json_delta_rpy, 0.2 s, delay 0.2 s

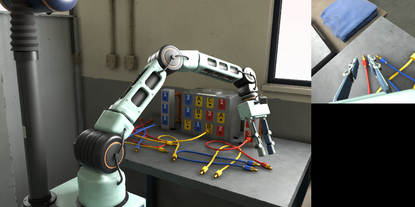R 540 -320 70, -25 -43 -87, -87 49 1, 34. Base. Camera -515 -555 474, 81 55 -23, 56 -83 0

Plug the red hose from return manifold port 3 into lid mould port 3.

{"arm": {"position": {"x": -3.3, "y": -5.5, "z": -20.3}, "rotation": {"roll": -0.1, "pitch": -0.5, "yaw": -1.1}, "grip": 0.22}}
